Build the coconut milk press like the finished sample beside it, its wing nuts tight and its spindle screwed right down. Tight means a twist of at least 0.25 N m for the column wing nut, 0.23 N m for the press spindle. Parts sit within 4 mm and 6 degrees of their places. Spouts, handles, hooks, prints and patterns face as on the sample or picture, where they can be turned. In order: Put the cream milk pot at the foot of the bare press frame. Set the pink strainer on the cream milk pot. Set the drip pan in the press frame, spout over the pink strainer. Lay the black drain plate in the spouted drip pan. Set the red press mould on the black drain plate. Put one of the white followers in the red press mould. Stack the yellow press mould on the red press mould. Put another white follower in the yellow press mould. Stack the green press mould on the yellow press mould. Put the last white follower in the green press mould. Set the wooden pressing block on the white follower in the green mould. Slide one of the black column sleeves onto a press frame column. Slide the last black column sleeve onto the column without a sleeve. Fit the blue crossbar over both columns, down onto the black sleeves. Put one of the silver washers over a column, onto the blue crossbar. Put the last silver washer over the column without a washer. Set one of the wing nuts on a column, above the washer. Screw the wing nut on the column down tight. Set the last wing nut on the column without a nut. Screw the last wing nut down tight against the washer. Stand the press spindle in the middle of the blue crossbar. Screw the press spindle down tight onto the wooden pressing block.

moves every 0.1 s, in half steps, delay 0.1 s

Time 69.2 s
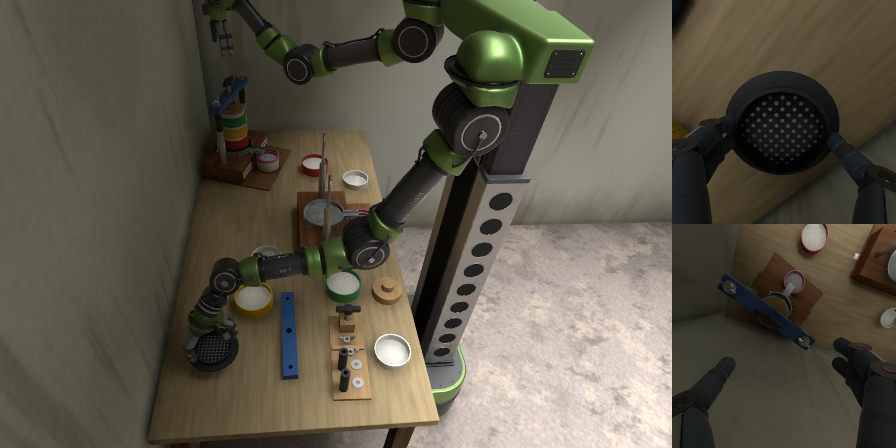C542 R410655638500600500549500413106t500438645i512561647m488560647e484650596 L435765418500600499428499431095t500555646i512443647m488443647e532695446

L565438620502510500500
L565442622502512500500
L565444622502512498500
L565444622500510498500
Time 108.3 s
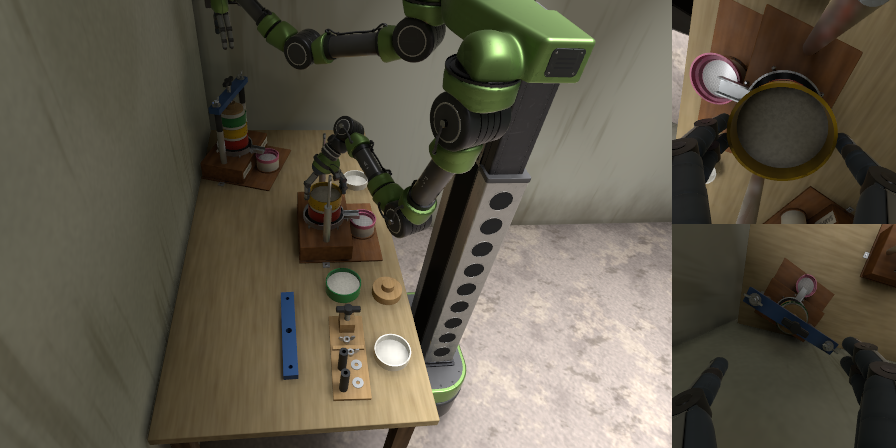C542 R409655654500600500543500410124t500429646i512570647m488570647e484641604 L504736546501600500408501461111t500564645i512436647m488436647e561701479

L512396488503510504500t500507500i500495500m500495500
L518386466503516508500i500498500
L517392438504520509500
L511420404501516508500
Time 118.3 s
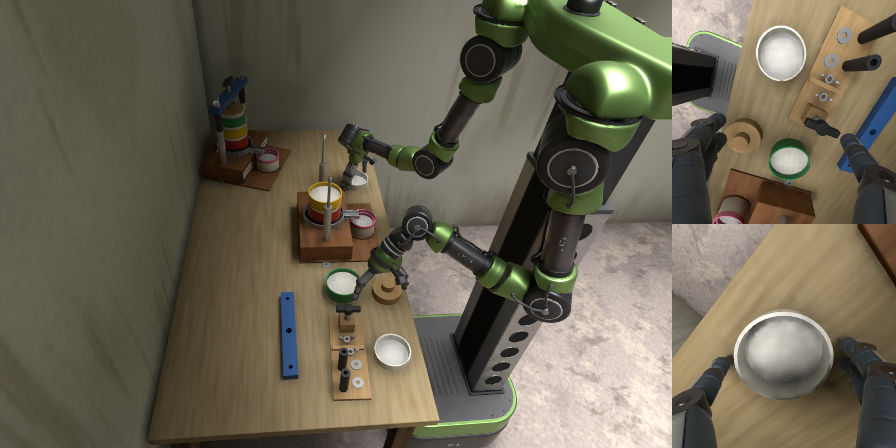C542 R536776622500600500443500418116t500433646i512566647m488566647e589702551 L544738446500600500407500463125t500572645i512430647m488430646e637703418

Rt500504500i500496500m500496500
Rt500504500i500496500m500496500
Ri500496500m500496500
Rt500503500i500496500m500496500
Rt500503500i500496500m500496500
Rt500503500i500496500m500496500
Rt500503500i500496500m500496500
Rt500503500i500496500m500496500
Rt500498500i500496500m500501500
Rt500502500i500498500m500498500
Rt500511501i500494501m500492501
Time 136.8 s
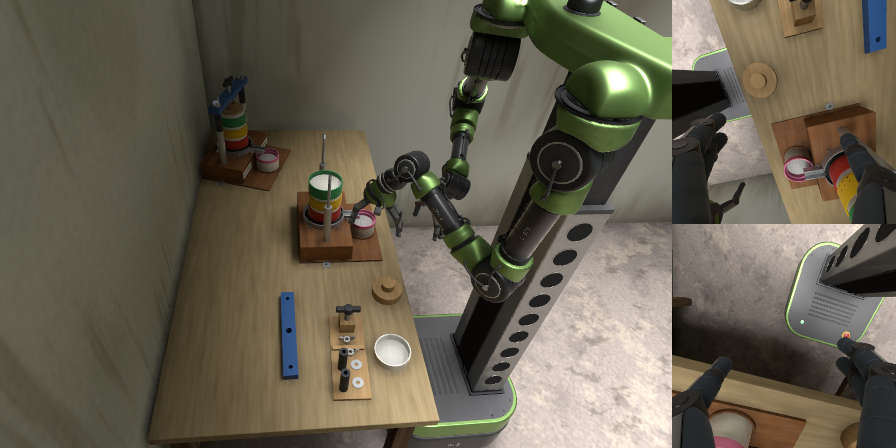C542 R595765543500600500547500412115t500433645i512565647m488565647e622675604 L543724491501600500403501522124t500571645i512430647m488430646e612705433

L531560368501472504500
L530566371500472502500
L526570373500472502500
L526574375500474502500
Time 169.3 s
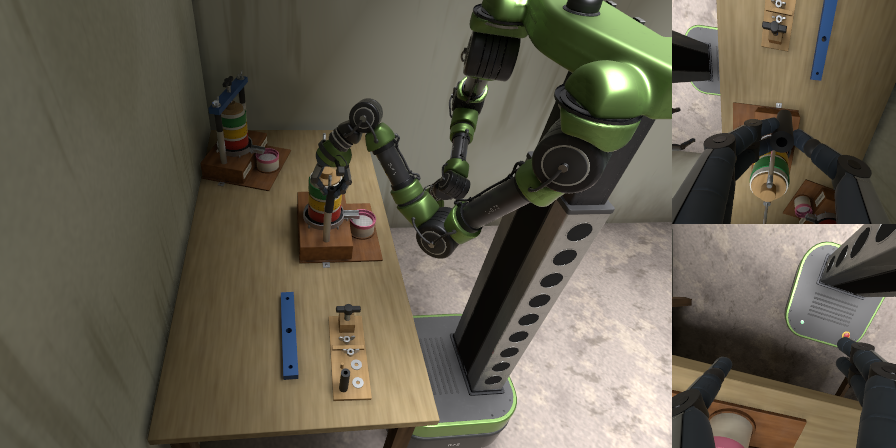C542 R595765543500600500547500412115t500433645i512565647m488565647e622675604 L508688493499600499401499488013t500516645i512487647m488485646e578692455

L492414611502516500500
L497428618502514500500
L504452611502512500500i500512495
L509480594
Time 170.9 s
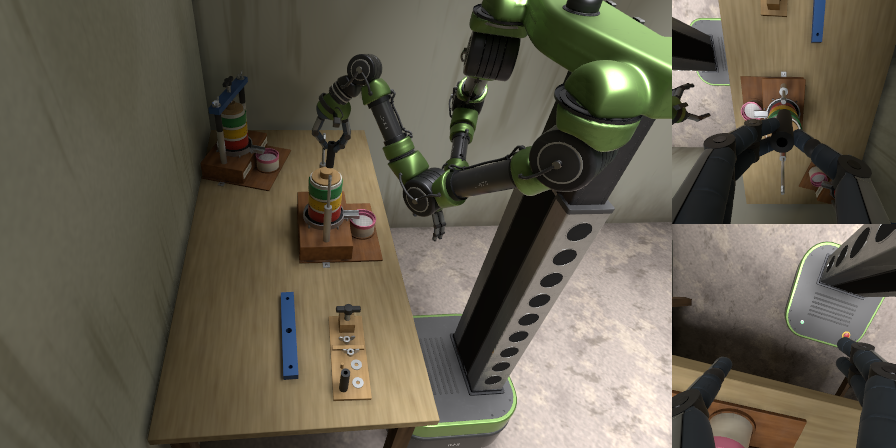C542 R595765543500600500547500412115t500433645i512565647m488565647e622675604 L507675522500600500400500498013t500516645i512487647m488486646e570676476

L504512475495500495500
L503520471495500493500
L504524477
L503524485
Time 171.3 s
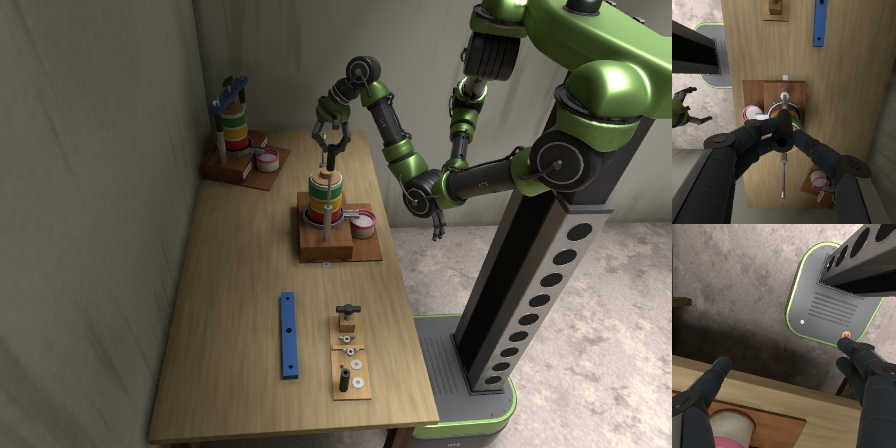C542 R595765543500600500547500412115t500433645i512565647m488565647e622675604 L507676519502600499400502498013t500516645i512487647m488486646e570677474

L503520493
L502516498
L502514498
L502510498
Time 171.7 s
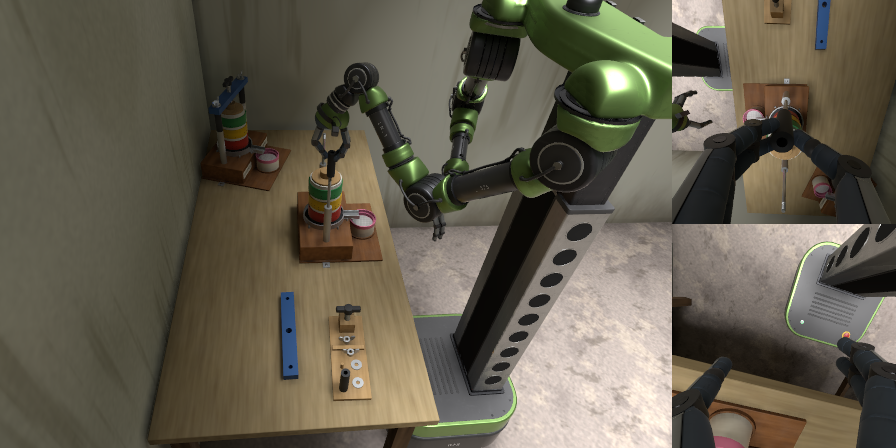C542 R595765543500600500547500412115t500433645i512565647m488565647e622675604 L507680518503600498400503498013t500516645i512487647m488486646e570679473

hold
hold
hold
hold
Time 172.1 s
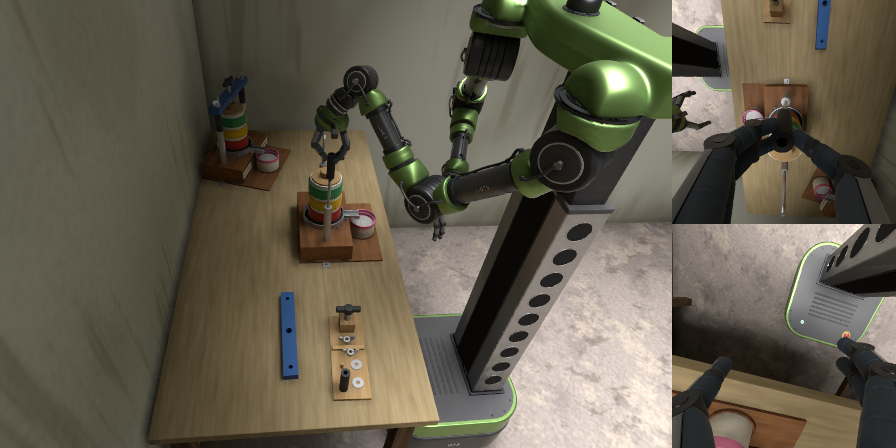C542 R595765543500600500547500412115t500433645i512565647m488565647e622675604 L507681518503600498400503498013t500516645i512487647m488486646e571679472

L504518497i500513494
L504538497
L504562497
L502576498
L504586497
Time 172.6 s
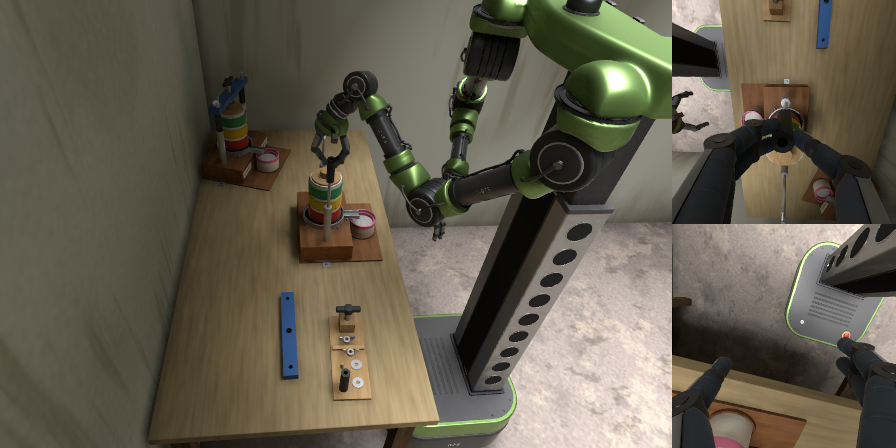C542 R595765543500600500547500412115t500433645i512565647m488565647e622675604 L507686518503600498400503498013t500516645i512487646m488486646e572681471

L504590497
L504590499
L504584499t500487495i500513494m500509497
L504566497t500485494i500515493m500510496
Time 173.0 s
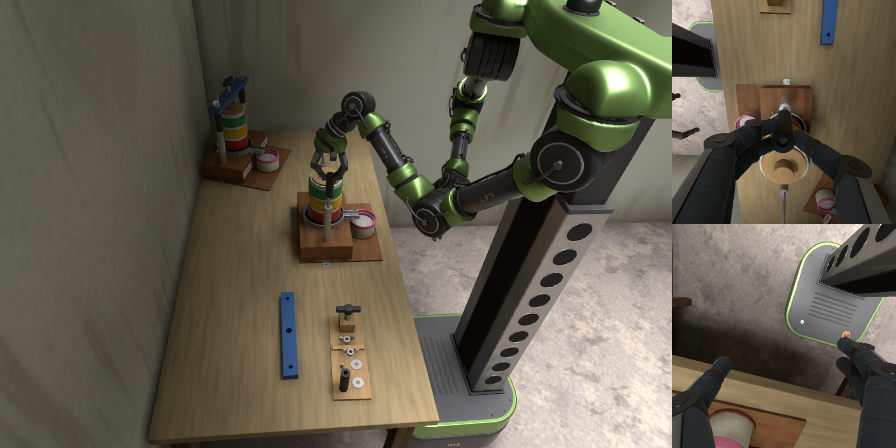C542 R595765543500600500547500412115t500433645i512565647m488565647e622675604 L507700518503600498400503498013t500516645i512488646m488486646e577686466

L502546498
Lt500484494m500511496
L504512497
hold
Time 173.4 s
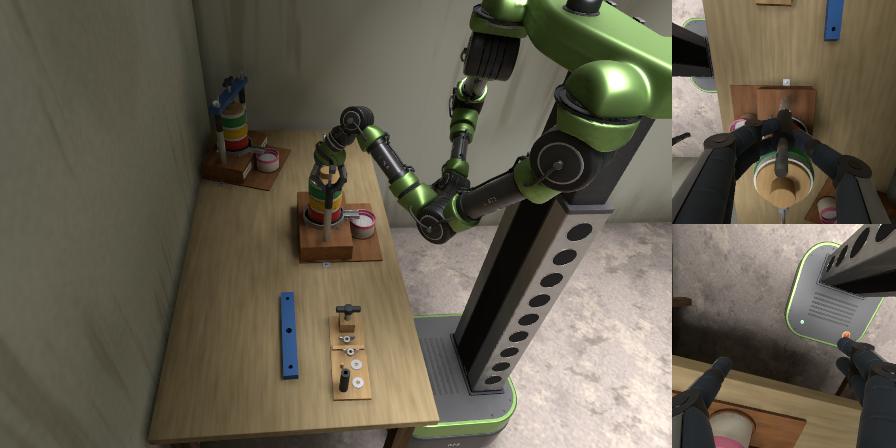C542 R595765543500600500547500412115t500433645i512565647m488565647e622675604 L507710518503600498400503498012t500516645i512488646m488486646e579689464

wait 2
Lt500488496i500512495m500508497
L502498498500498500500t500496499i500504499m500503499
Lt500501500i500499500m500499500
L502492498t500502500i500498500m500498500
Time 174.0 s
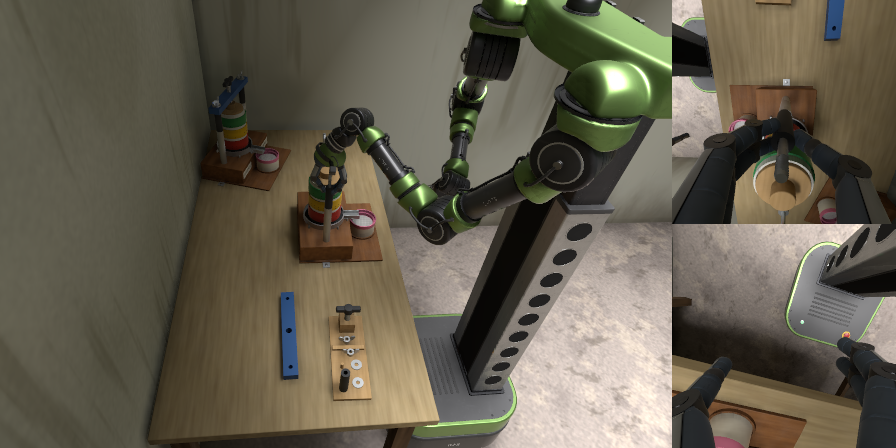C542 R595765543500600500547500412115t500433645i512565647m488565647e622675604 L507710518503600498400503498013t500517645i512488646m488486646e579689464

L502478498500500500500t500503500i500497500m500497500
L502454498500502500500t500504500i500496500m500496500
L502418498t500512500i500486500m500487500
L504394491t500510500
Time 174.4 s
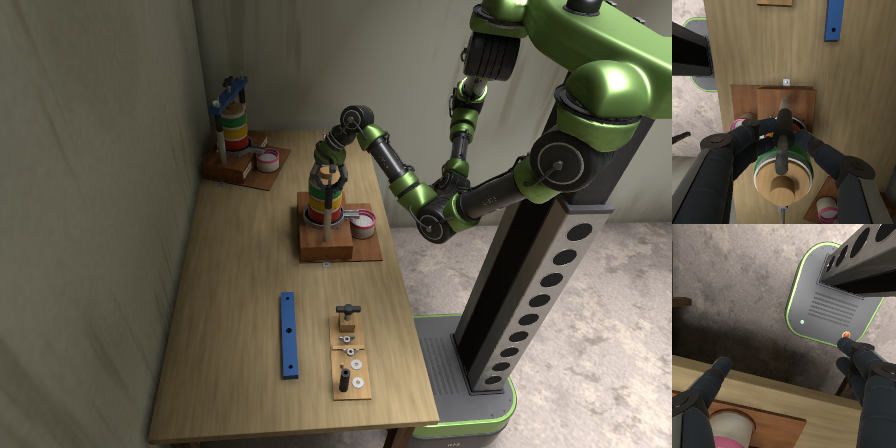C542 R595765543500600500547500412115t500433645i512565647m488565647e622675604 L507707518503600498400503498020t500520646i512484647m488483646e579688465

L508410456500494500500
L513452414500488500500
L516502383500482500500
L517534367500480502500
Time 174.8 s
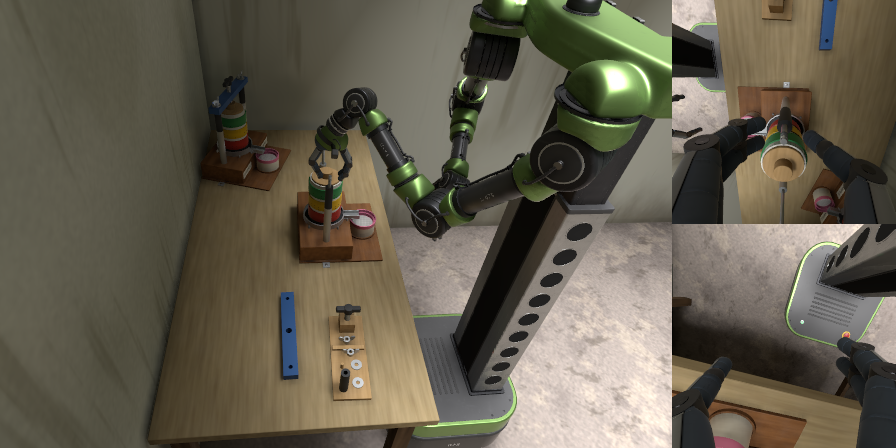C542 R595765543500600500547500412115t500433645i512565647m488565647e622675604 L508694513503600498400503496041t500530646i512472647m488472646e576686466

L516554365500480502500
L516562365498480502500
L517564367498478500500
L519566367498478500500
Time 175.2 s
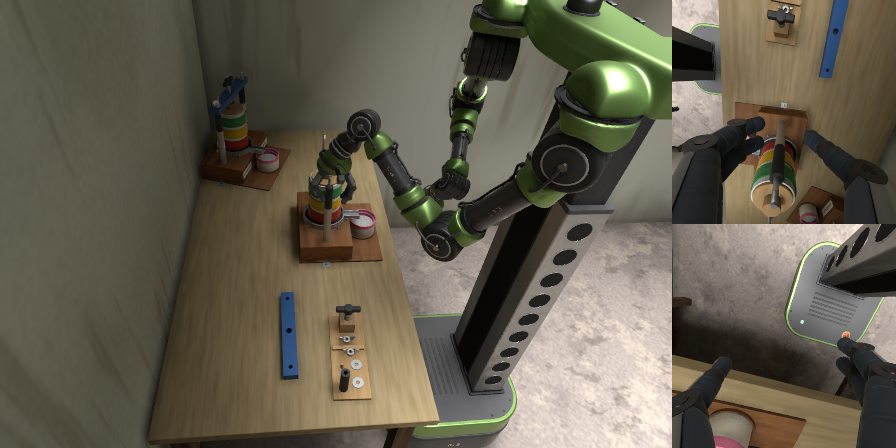C542 R595765543500600500547500412115t500433645i512565647m488565647e622675604 L510701492502600499401502485042t500530646i512471647m488471646e582695453

L519566367500480502500
L519566367500480502500
L517566367500480502500
L517564367500480502500
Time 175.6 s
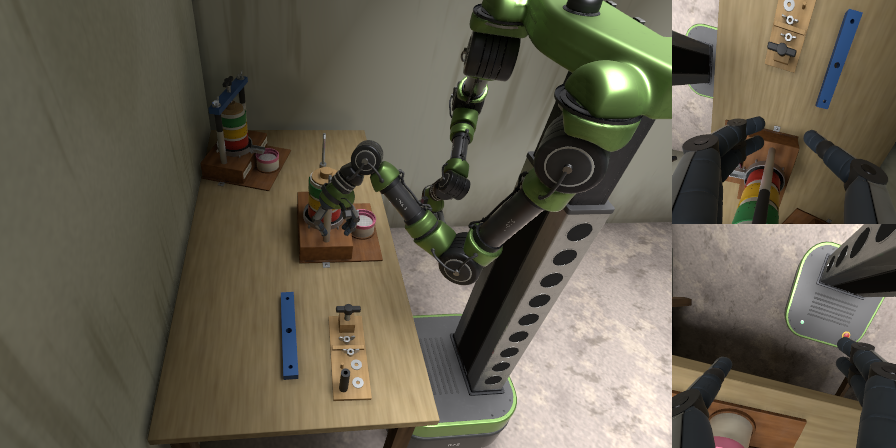C542 R595765543500600500547500412115t500433645i512565647m488565647e622675604 L512712471502600499404502474042t500530646i512471647m488471646e593701440

L516564365498480502500
L519566367498480500500
L519566367498478500500
L519566367500478502500
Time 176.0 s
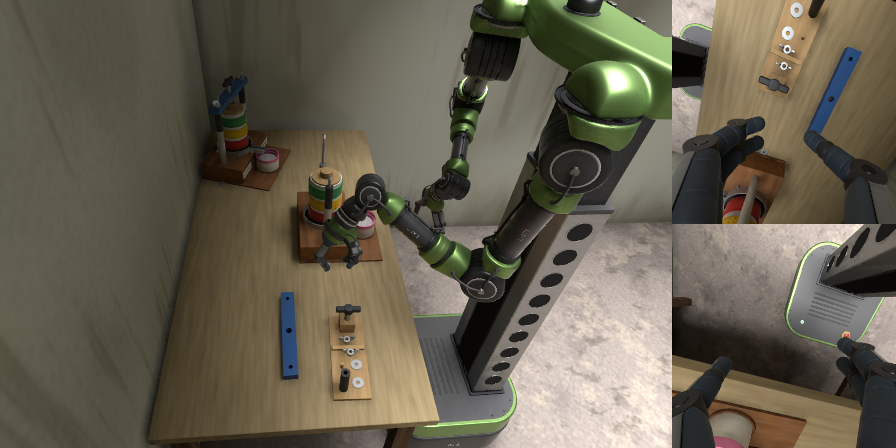C542 R595765543500600500547500412115t500433645i512565647m488565647e622675604 L515722450501600499407501463042t500530646i512471647m488471646e604704432

L518566365500478502500
L519566367500480502500
L517566367500480502500
L517566367498480502500
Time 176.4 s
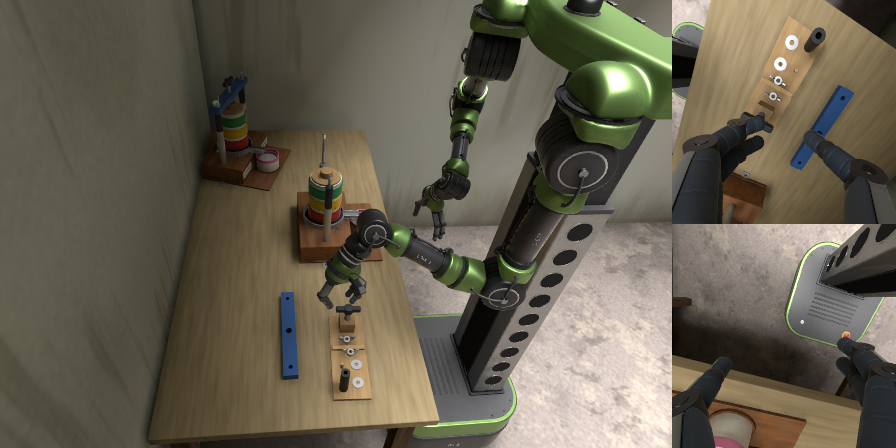C542 R595765543500600500547500412115t500433645i512565647m488565647e622675604 L517733428501600500412501452042t500530646i512471647m488471646e613705427

L517566367498480502500
L517564371498480502500
L515554390500482502500
L511540415500486500500
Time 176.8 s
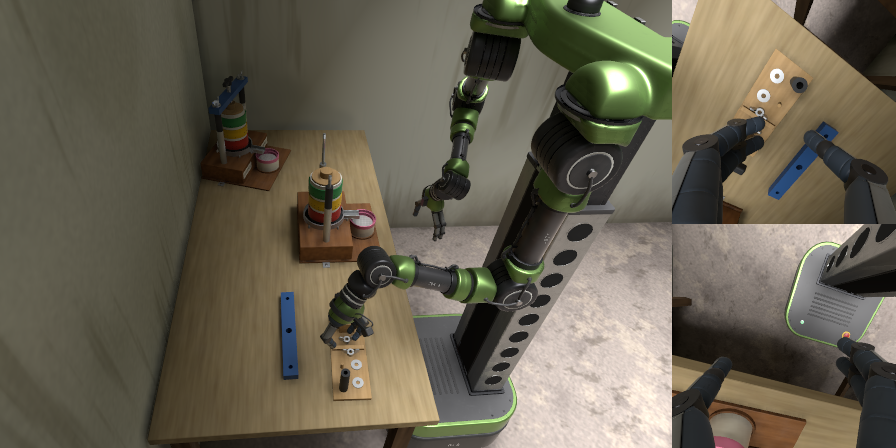C542 R595765543500600500547500412115t500433645i512565647m488565647e622675604 L519743407500600500418500443042t500530646i512471647m488471646e618705427

L507524448
L503512473498496500500
hold
R502500500 L502500498
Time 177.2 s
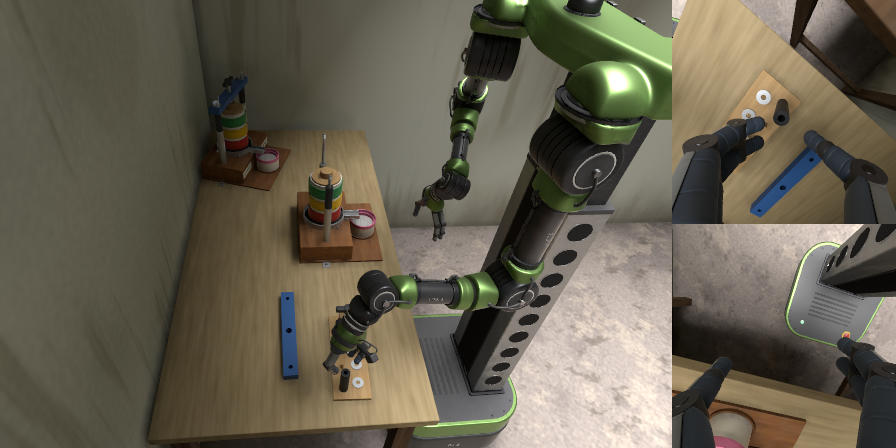C542 R595765543500600500547500412115t500433645i512565647m488565647e622675604 L521749396500600501421501438042t500530646i512471647m488471646e617705427

hold
hold
hold
hold
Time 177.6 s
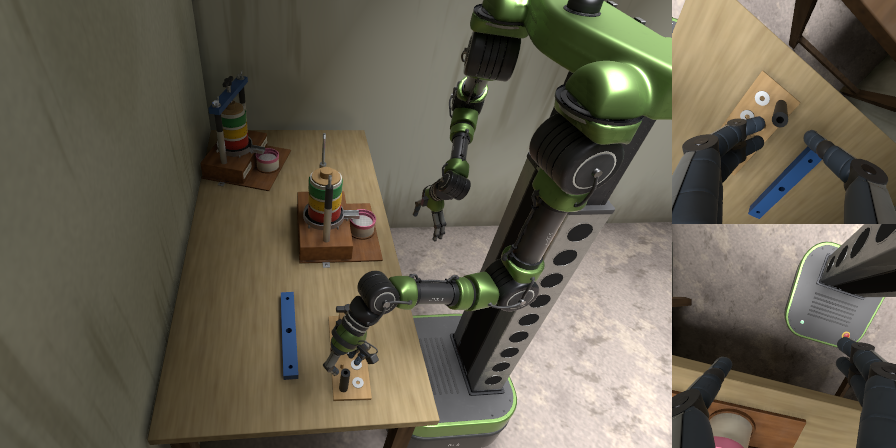C542 R595765543500600500547500412115t500433645i512565647m488565647e622675604 L521749396500600500422500438042t500530646i512471647m488471646e617705427

hold
L500500500
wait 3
L504510501
L507524503
L509542503
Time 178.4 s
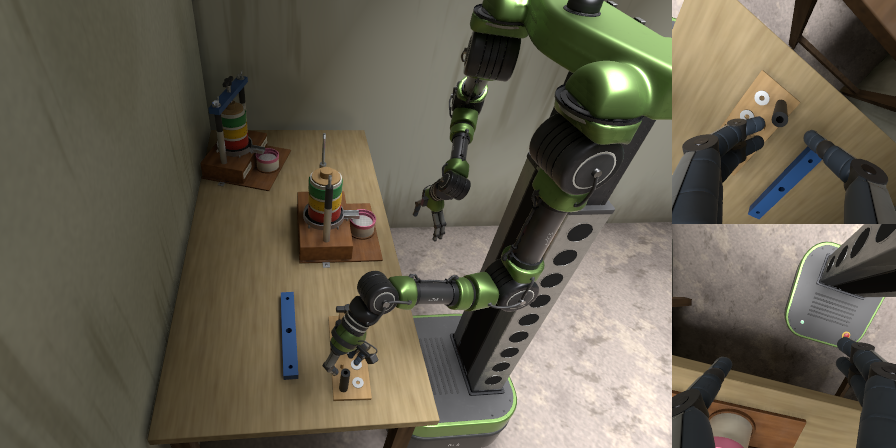C542 R595765543500600500547500412115t500433645i512565647m488565647e622675604 L521750396500600500422500438042t500530646i512471647m488471646e617705427

L509554503
L506556501
L504550501
L502538500
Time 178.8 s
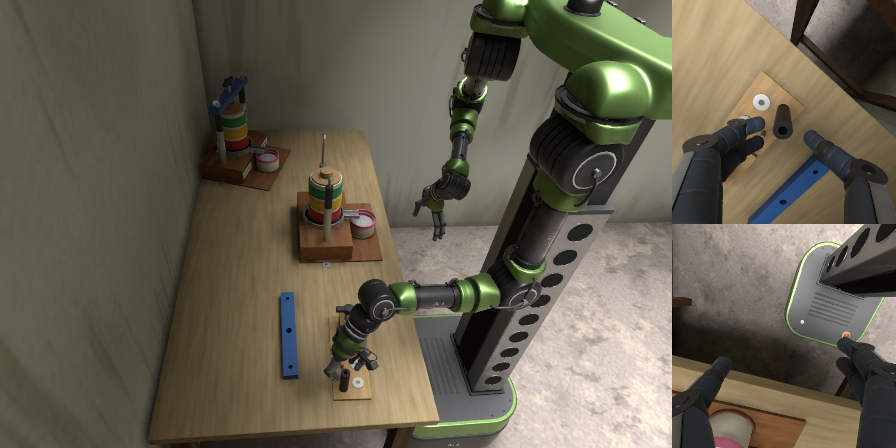C542 R595765543500600500547500412115t500433645i512565647m488565647e622675604 L522758397500600500422500438042t500530646i512471647m488471646e619705428

L502528500
hold
L502508500
hold
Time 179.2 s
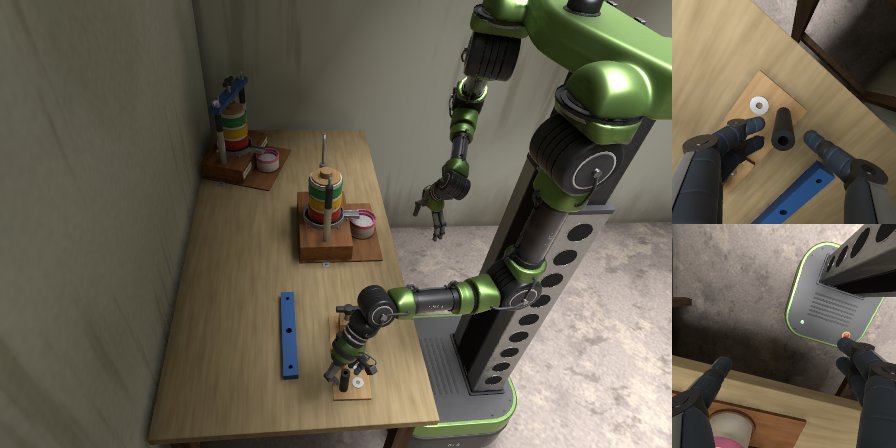C542 R595765543500600500547500412115t500433645i512565647m488565647e622675604 L522762397500600500422500438042t500530646i512471647m488471646e619705428

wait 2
Lt500496500i500504500m500504500
Lt500495500i500505500
Lt500495500i500505500m500504500
Lt500495500i500505500m500504500
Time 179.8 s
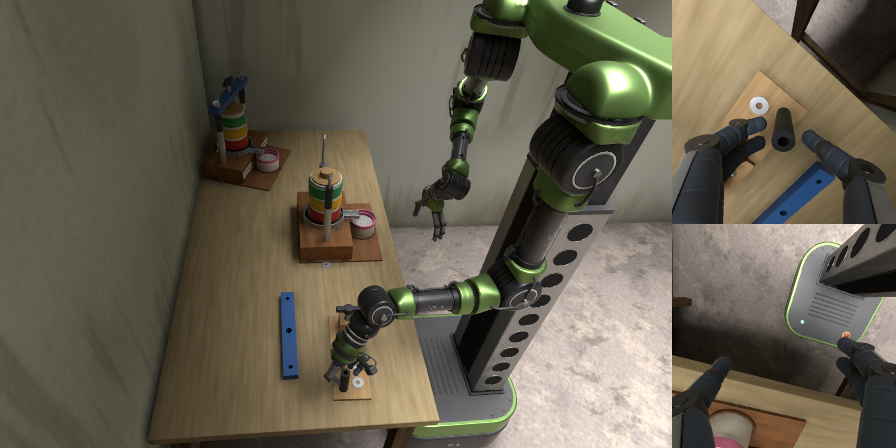C542 R595765543500600500547500412115t500433645i512565647m488565647e622675604 L522762397500600500422500438037t500527646i512474647m488474646e619705428

Lt500495500i500505500m500504500
Lt500495500i500505500m500504500
Lt500495500i500505500m500504500
Lt500495500i500505500m500504500
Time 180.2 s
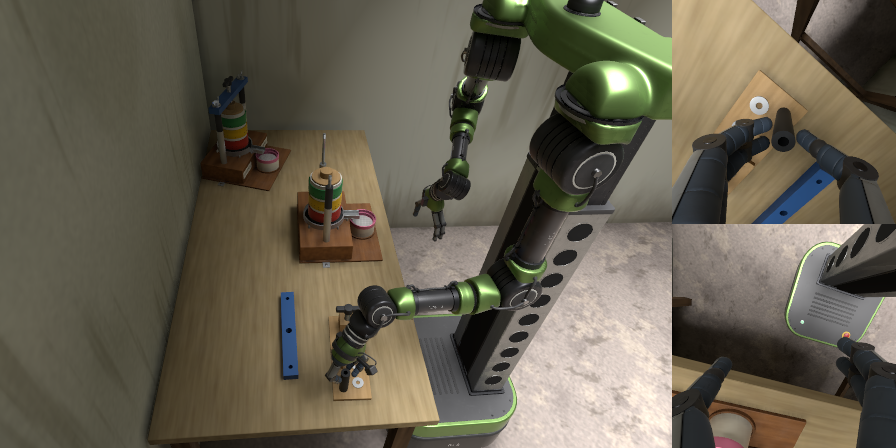C542 R595765543500600500547500412115t500433645i512565647m488565647e622675604 L522762397500600500422500438026t500522646i512480647m488478646e619705428

Lt500495500i500505500m500504500
Lt500495500i500505500m500504500
Lt500500499i500500499m500504501
Lt500501499i500500499m500504500
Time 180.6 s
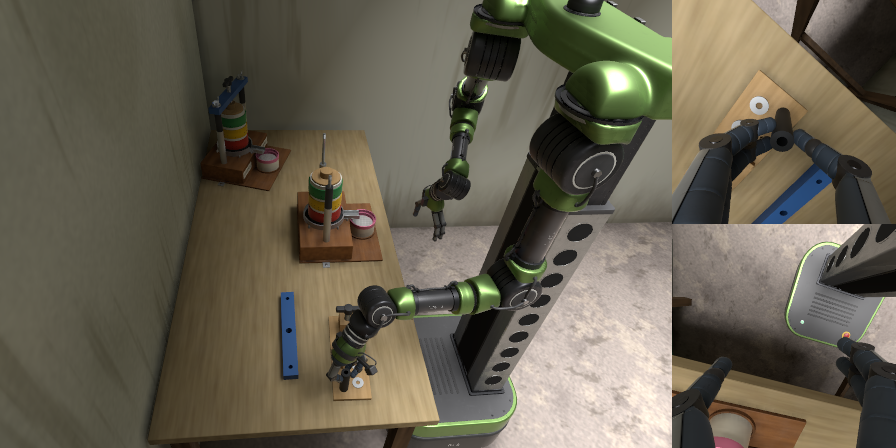C542 R595765543500600500547500412115t500433645i512565647m488565647e622675604 L522762397500600500422500438017t500517646i512483647m488482646e619705428

Lm500505500
Lt500498500i500501500m500501500
Lt500492497i500505498m500504498
Lt500489496i500508498m500506497
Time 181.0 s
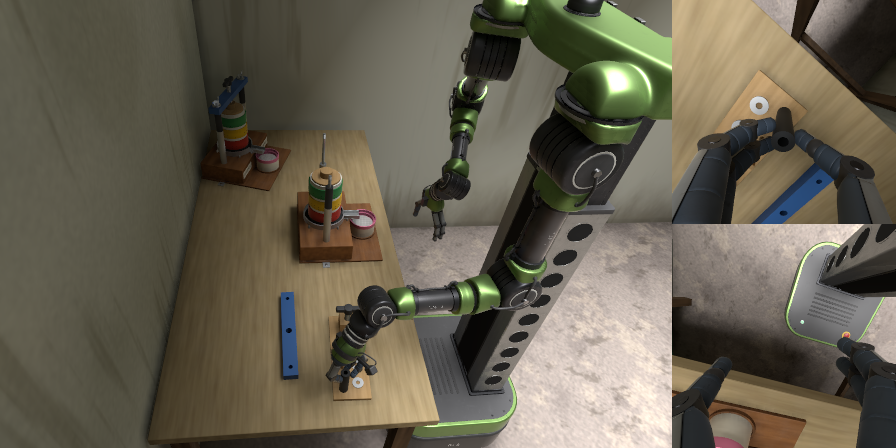C542 R595765543500600500547500412115t500433645i512565647m488565647e622675604 L522762397500600500422500438017t500519645i512483646m488486647e619705428

L502496498t500492497i500506498m500505498
L502480498t500492497i500507498m500507497
L501458504500502500500t500490496i500508497m500508497
L501430528500506500500m500509497
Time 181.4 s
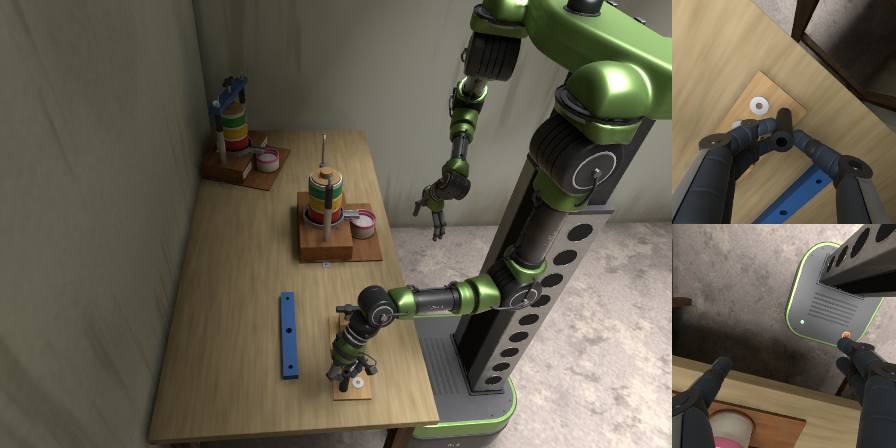C542 R595765543500600500547500412115t500433645i512565647m488565647e622675604 L522762397500600500422500438014t500516645i512484646m488486646e619705428

L502412557500512500500
L505408586502518502500
L507414606502522502500t500489496i500509497
L508422621502526502500t500488495i500510496m500510496
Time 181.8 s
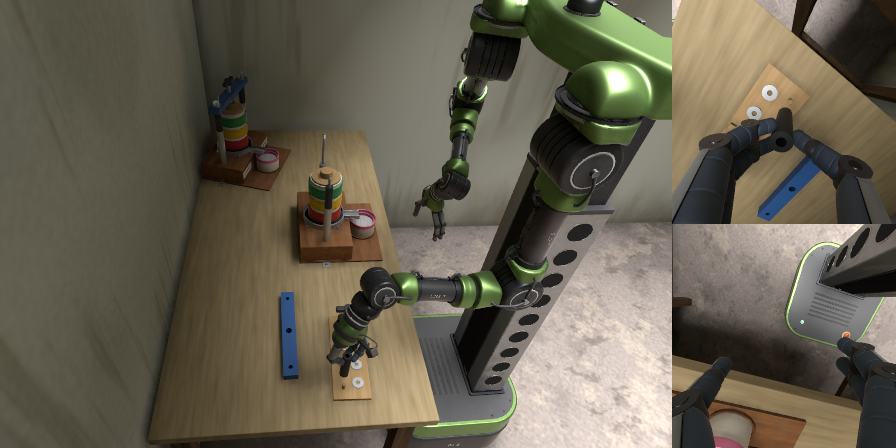C542 R595765543500600500547500412115t500433645i512565647m488565647e622675604 L522750404500600500418500442013t500516644i512485646m488486646e621705428

L507428627502526500500t500486495i500511496m500512496
L507432631502528500500t500485494i500512495m500513495
L507434631502528500500
L507436631502528500500
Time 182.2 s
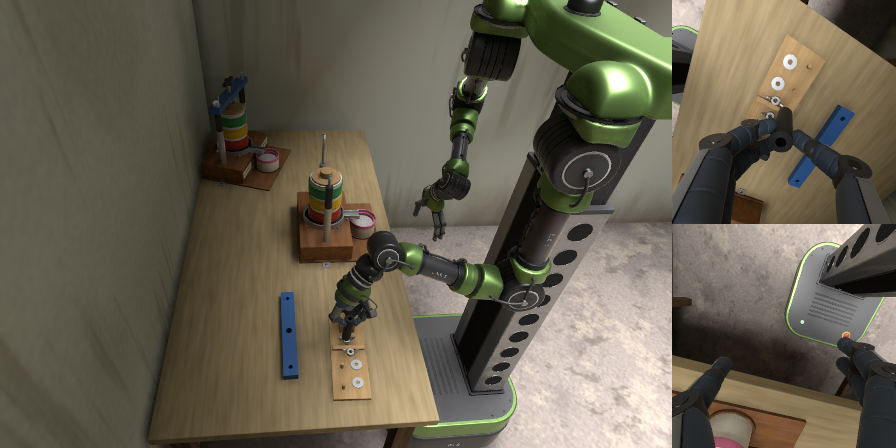C542 R595765543500600500547500412115t500433645i512565647m488565647e622675604 L523738423499600500411499454013t500515644i512485646m488486646e622705427

L505434631502528500500
L505434631502526500500
L505434631502526500500
L505432631502526500500
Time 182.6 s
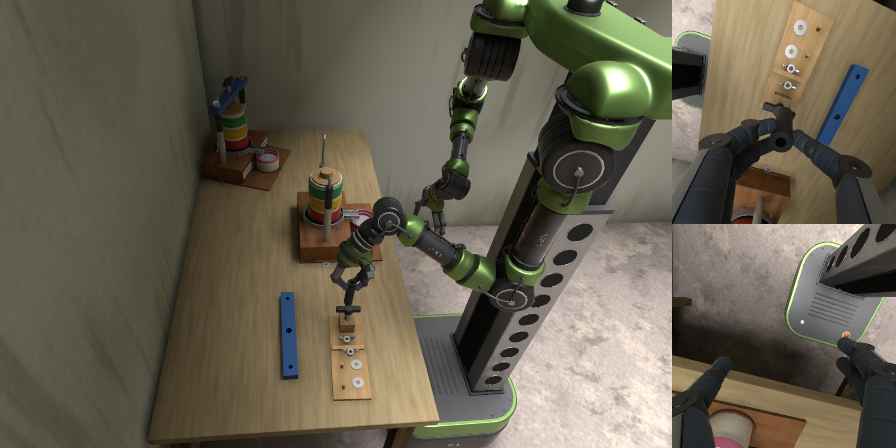C542 R595765543500600500547500412115t500433645i512565647m488565647e622675604 L523727444499600500405499468013t500515644i512485646m488486646e617705427

L503432630502528500500
L503430630502528498500
L503430630502528498500
L503432630502526498500
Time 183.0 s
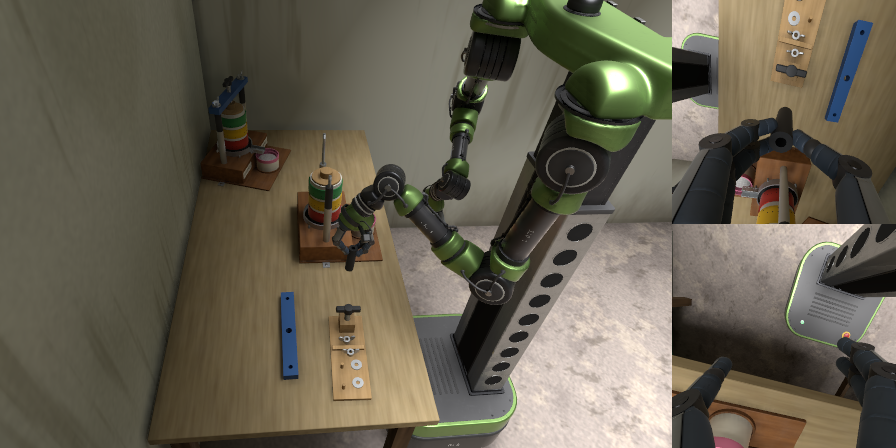C542 R595765543500600500547500412115t500433645i512565647m488565647e622675604 L524717465499600501401499483013t500515644i512485646m488486646e607704432

L501432630502526498500t500491497i500508497m500509496
L499432630502526498500
L499434630502528500500
L497436631502528500500m500509497
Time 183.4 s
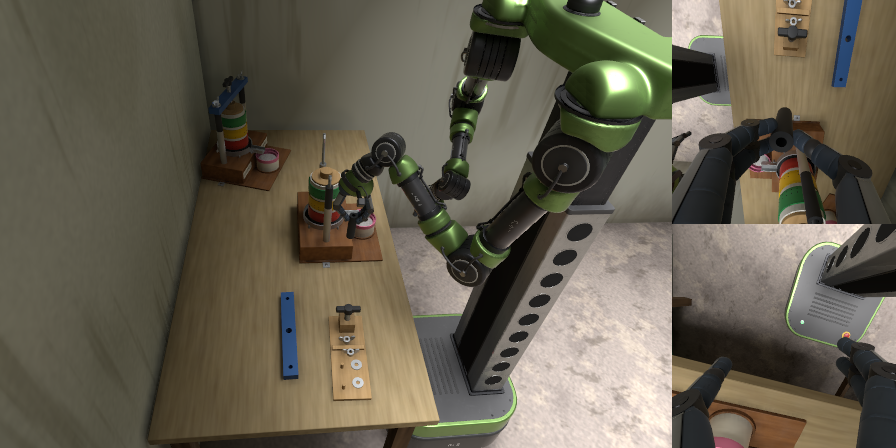C542 R595765543500600500547500412115t500433645i512565647m488565647e622675604 L524706487501600501400501497013t500516644i512485646m488486646e596701444

L495438631502528500500
L491440632502528500500
L487442632502528500500
L483446633502528500500t500490496i500509497
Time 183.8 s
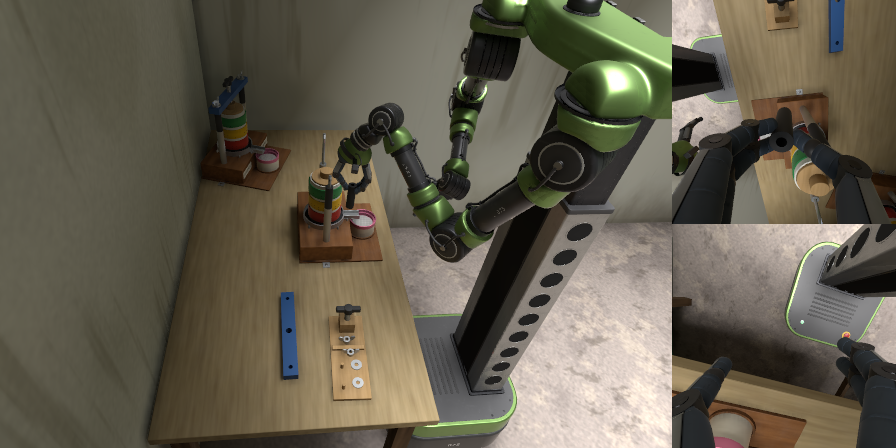C542 R595765543500600500547500412115t500433645i512565647m488565647e622675604 L522696508501600501401501513013t500516645i512485646m488486646e587695457

L477448634502528500500t500488496i500510497m500511496
L473452635502528500500t500486495i500512496m500512495
L469454634502528502500t500486494
L467456634502528502500i500512495m500513495
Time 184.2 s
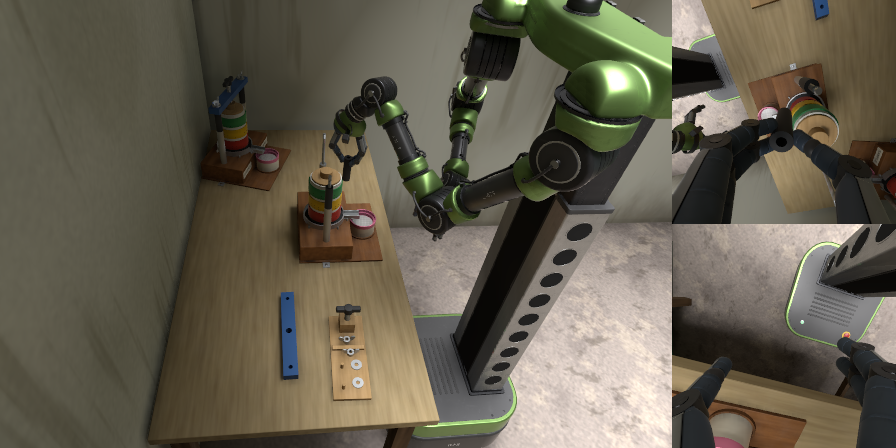C542 R595765543500600500547500412115t500433645i512565647m488565647e622675604 L519688530502600501404502528013t500515645i512485646m488486646e579685472

L465458632502528502500
L463458633500528502500
L461460633501528504500
L459462631501528504500
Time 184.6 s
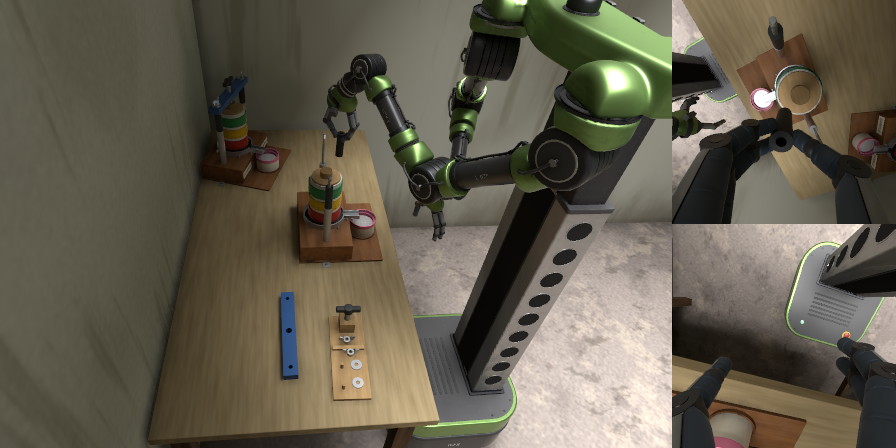C542 R595765543500600500547500412115t500433645i512565647m488565647e622675604 L513682551502600500410502543012t500515644i512485646m488486646e573671485

L458464629503528504500
L465470608502524502500
L472476582502518502500
L484486548
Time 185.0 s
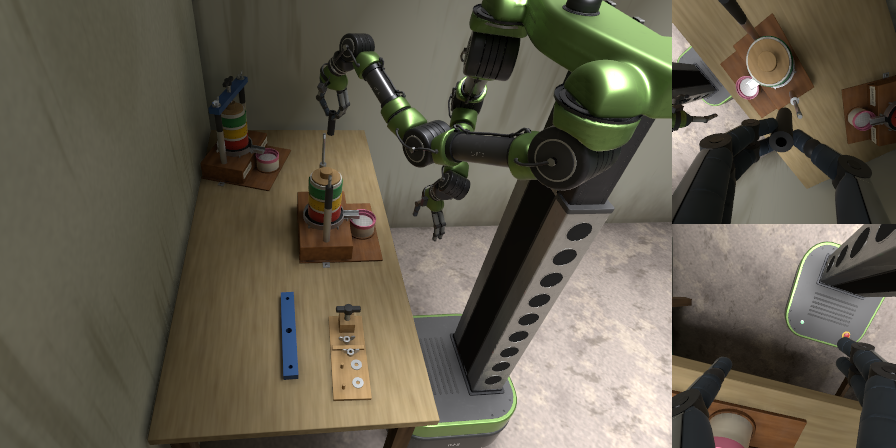C542 R595765543500600500547500412115t500433645i512565647m488565647e622675604 L506676572501600499417501556012t500515644i512485646m488486646e567651497

hold
hold
Lt500492497i500508497m500509497
L502498498
